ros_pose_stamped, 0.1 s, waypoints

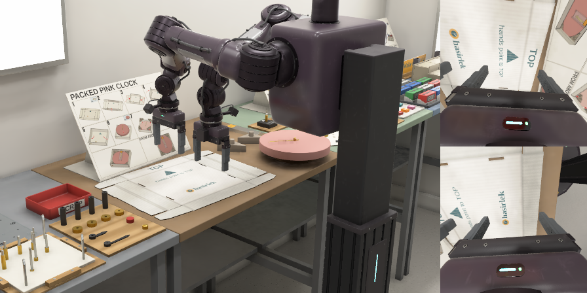R 376 106 94, 0 0 -100, -100 -4 0, 110. L 575 112 94, 0 0 -100, 100 4 0, 110. Base. Camera -1012 1343 802, 69 -64 -33, -67 -74 1
right_pose: {position: {x: 0.3757, y: 0.1063, z: 0.0936}, orientation: {x: 0.720, y: -0.694, z: 0.001, w: 0.002}}
right_gripper: {position: 0.1100}
left_pose: {position: {x: 0.5753, y: 0.1124, z: 0.0941}, orientation: {x: 0.694, y: 0.720, z: -0.001, w: 0.000}}
left_gripper: {position: 0.1100}
base: {forward: 0.0000, left: 0.0000, turn_left: 0.000}

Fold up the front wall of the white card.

right_pose: {position: {x: 0.3755, y: 0.1084, z: 0.0282}, orientation: {x: 0.719, y: -0.695, z: -0.005, w: -0.002}}
left_pose: {position: {x: 0.5764, y: 0.1134, z: 0.0276}, orientation: {x: 0.692, y: 0.722, z: -0.001, w: 0.000}}
